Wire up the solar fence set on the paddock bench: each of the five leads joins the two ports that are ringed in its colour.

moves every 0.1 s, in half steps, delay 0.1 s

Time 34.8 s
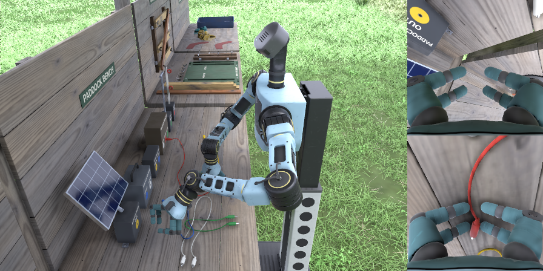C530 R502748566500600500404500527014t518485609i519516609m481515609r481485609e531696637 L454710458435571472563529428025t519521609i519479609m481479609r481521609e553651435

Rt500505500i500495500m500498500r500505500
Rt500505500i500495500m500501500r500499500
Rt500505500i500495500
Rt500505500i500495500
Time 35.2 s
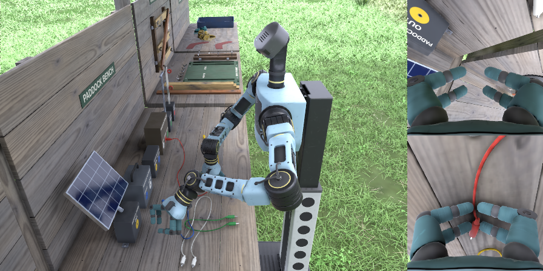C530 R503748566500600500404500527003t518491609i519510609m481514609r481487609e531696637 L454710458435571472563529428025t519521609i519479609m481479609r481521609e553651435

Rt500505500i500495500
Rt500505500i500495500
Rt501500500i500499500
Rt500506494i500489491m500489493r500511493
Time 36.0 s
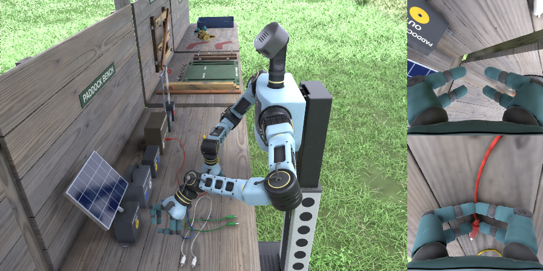C530 R502749566500600500404500527000t519495607i519506608m481512607r481489607e531696638 L454710458435571472563529428025t519521609i519479609m481479609r481521609e553651435

Rt500514486
hold
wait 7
R501486503
R501464503
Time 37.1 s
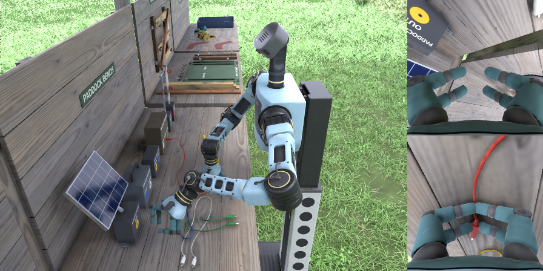C530 R503749566500600500404500528000t519496607i519506608m481512607r481489607e531696637 L454710458435571472563529428025t519521609i519479609m481479609r481521609e553651435

R499432508495496507500e485484518
R497404520487488519500e490476547
R493398549487476525500e498464578
R489414585494462523500e508452603
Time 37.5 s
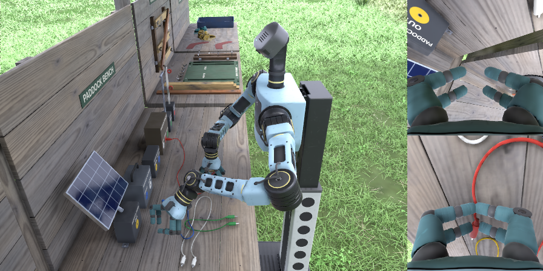C530 R502739567496600497403497525000t519496607i519506608m481512607r481489607e530694641 L454711458435571472563529428025t519521609i519479609m481479609r481521609e553651435

R484444617505448517500
R478472639513438511500
R477490647517430506500
R479500649520426503500t500514487
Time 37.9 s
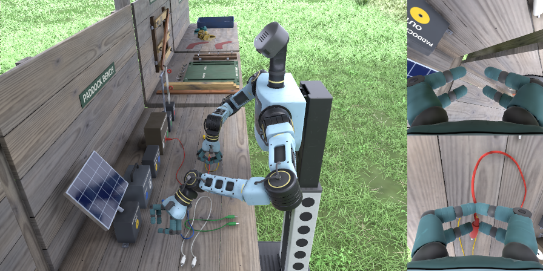C530 R499728584485599493401485499000t519496607i519505608m481512607r481489607e532685659 L454710458435571472562529428025t519521609i519479609m481479609r481521609e553651435

R481502650522422504500
R481500650523422506500
R481498650524420511500i500479477
R479496648527422514500
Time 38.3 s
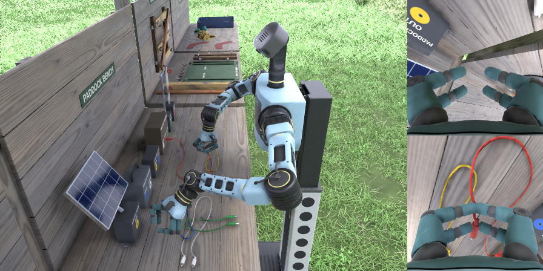C530 R495728610484599498413485453000t519495607i519505607m481512607r481489607e542670677 L454710458435571472562529428025t519521609i519479609m481479609r481521609e553651435

R477494647532424518500
R476494646537428522500
R474494646538432518500
R474496646538436507500
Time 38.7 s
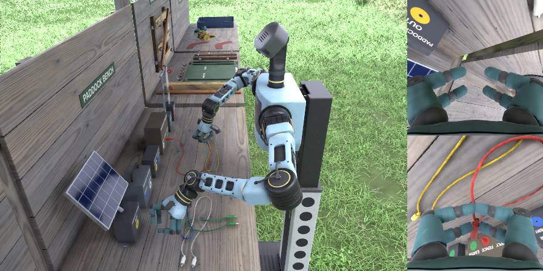C530 R490727636474596506444490418000t519495607i519505607m481512607r481489607e556655686 L454710459435571472562529428025t519521609i519479609m481479609r481521609e553651435

R476500644526442488500
R478504639511448464500
R479506624495456449500
R481506601483464447500
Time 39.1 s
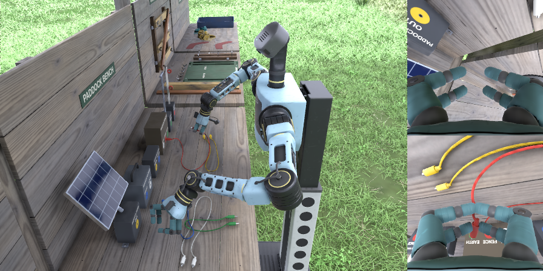C530 R486727661475596512477506403000t519495607i519505607m481512607r481489607e562646689 L454710459435571472562529428025t519521609i519479609m481479609r481521609e553651435

R488506570481476459500
R495502537
R502500513496494492500
hold
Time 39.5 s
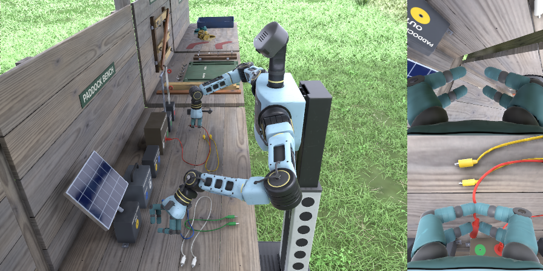C530 R484729675499600500494500400000t519495607i519505607m481512607r481489607e557651687 L454710459435571472563529428025t519521609i519479609m481479609r481521609e553651435

hold
hold
hold
B500498500
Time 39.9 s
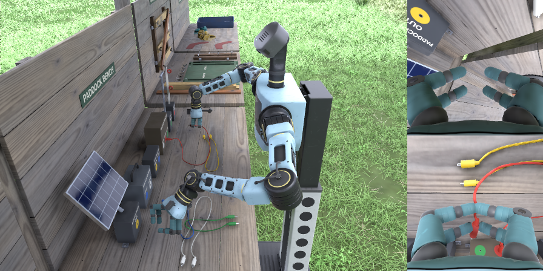C530 R484728675500600500495500400000t519495607i519505607m481512607r481489607e556651687 L454710459435571472563529428025t519521609i519479609m481479609r481521609e553651435

B501490500
B503479500
B504467501
B505456501
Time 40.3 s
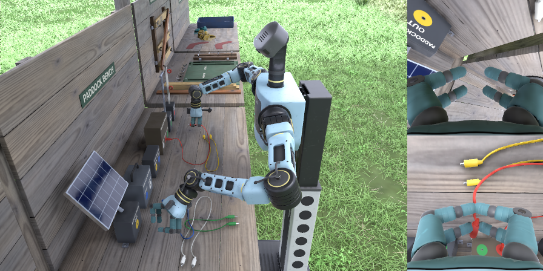C530 R484728678500600501495501400000t519495607i519505607m481512607r481489607e556651691 L454711461435571473563530428025t519521609i519479609m481479609r481521609e553651439

R501504509498500499500 B507448500
B508443500
B508440501
B507439501
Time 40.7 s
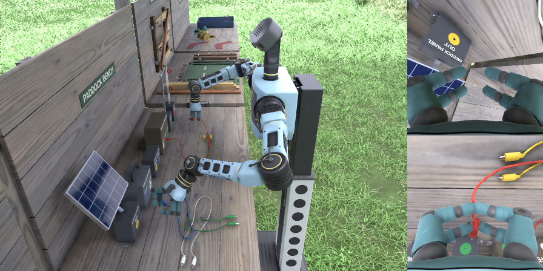C530 R482729701500600500495500400000t519495607i519505607m481512607r481489607e554651712 L453710484435571472563529428025t519521609i519479609m481479609r481521609e551651460

B507442501
B506447501
B506454501
B505463500
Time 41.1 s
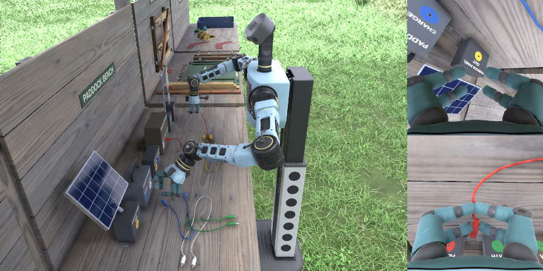C530 R480729726500600500496500400000t519495607i519505607m481512607r481489607e552651737 L451710509435571472563529428025t519521609i519479609m481479609r481521609e550651485

B503474500
B501486500
R503494492
hold
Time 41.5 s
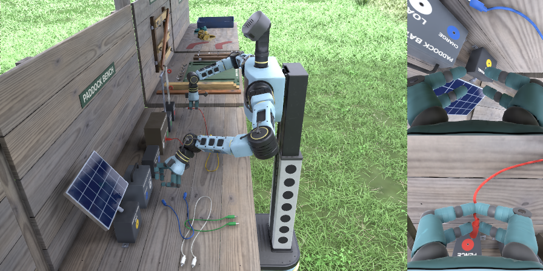C530 R478729738500600499496499400000t519495607i519505607m481512607r481489607e551651750 L450710521435571472563529428025t519521609i519479609m481479609r481521609e549651497

hold
hold
hold
hold
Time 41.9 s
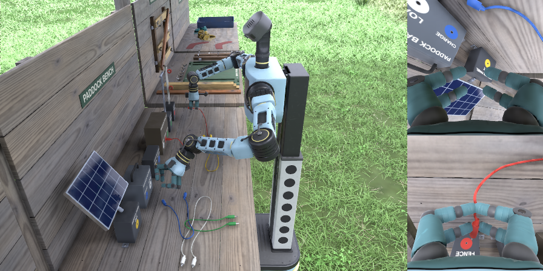C530 R479728736500600500496500400000t519495607i519505607m481512607r481489607e551651749 L450711520435571472563529428025t519521609i519479609m481479609r481521609e549651497

hold
hold
hold
hold
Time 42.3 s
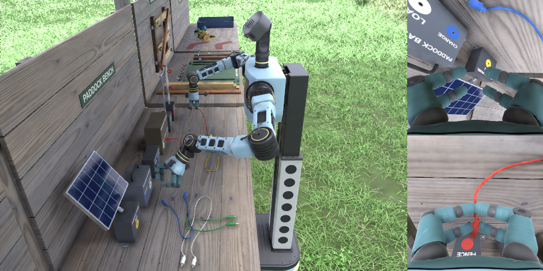C530 R479728737500600500496500400000t519495607i519505607m481512607r481489607e551651749 L450710520435571472563529428025t519521609i519479609m481479609r481521609e549651497

R481510500
R461522501500502500500
R445530500
R445532500500504500500
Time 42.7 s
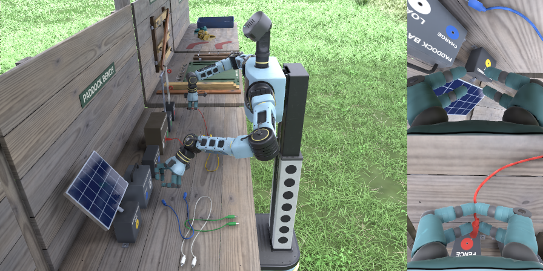C530 R476730737500600500495500400000t519495607i519505607m481512607r481489607e548653748 L450710520435571472563529428025t519521609i519479609m481479609r481521609e549651497

R453528500
R466520501
R481510500
R492504499
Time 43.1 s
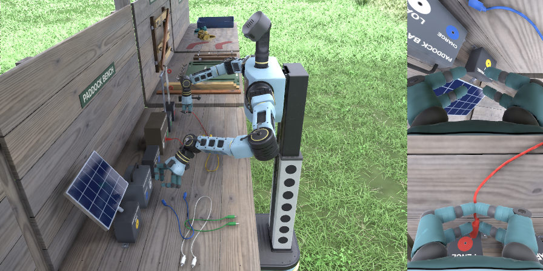C530 R467735737501600499494499400000t519495607i519505607m481512607r481489607e540659745 L450710520435571472563529428025t519521609i519479609m481479609r481521609e549651497

hold
R501500498502500501500
hold
hold
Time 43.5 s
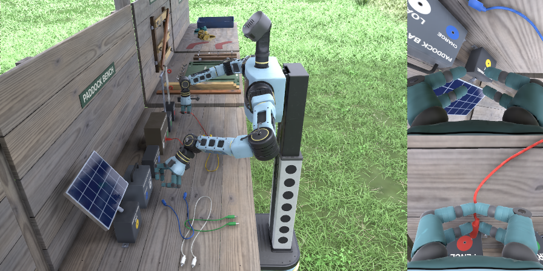C530 R466736737500600500494500400000t519495607i519505607m481512607r481489607e539660744 L450710520435571472563529428025t519521609i519479609m481479609r481521609e549651497

hold
hold
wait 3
R497502514511496500500
R493506525522490497500
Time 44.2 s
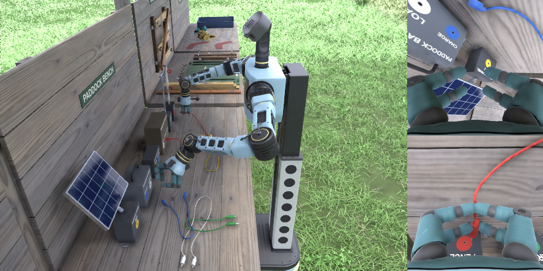C530 R466736737500600501494501400000t519495607i519505607m481512607r481489607e539660744 L450710520435571472563529428025t519521609i519479609m481479609r481521609e549651497

R489508532531486496500
R489508532533484497500
R489508526533484497500
R488508523533484497500
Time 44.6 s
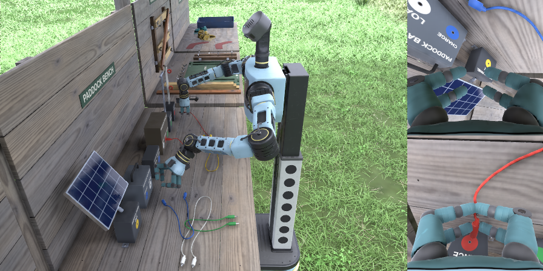C530 R464737743502598517502517402000t519495607i519505607m481512607r481489607e536662742 L450710520435571472563529428025t519521609i519479609m481479609r481521609e549651497

R488506517533486497500
R487504512531486496500
R487502506522490497500
R486500504
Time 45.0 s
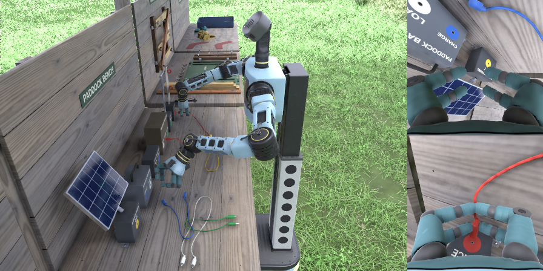C530 R461738746502593536511535407000t519495607i519505607m481512607r481489607e533663740 L450710520435571472563529428025t519521609i519479609m481479609r481521609e549651497

R487498502
R489498502502500501500
R489500500
R487500500
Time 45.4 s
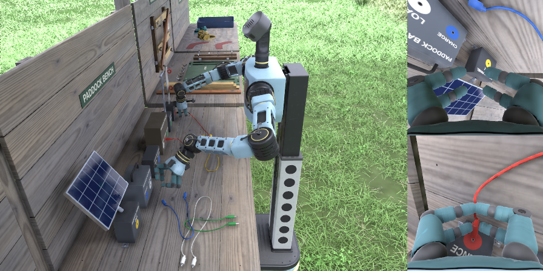C530 R459738746502592539512538408000t519495607i519505607m481512607r481489607e530664738 L450710520435571472563529428025t519521609i519479609m481479609r481521609e549651497

R487498502
R484498503
R482498502
R480500502
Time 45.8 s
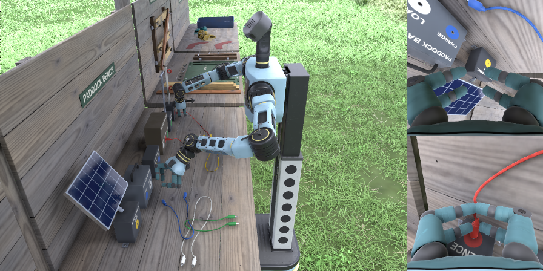C530 R457739747502592539513539409000t519495607i519505607m481512607r481489607e528665737 L451710520435571472563529428025t519521609i519479609m481479609r481521609e549651497

R480498502
R476498502
hold
hold
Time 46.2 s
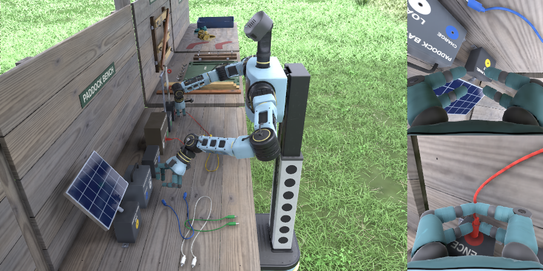C530 R456738747501592539513539409000t519495607i519505607m481512607r481490607e527666735 L451710520435571472563529428025t519521609i519479609m481479609r481521609e549651497

hold
hold
hold
hold
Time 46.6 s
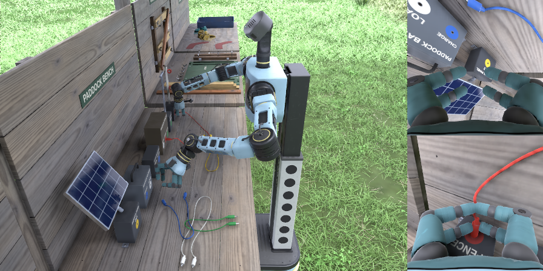C530 R455738747501592539513539409000t519495607i519505607m481512607r481490607e526666735 L451710520435571472563529428025t519521609i519479609m481479609r481521609e549651497

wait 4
R496500501
R504500499
R507500498
hold
hold
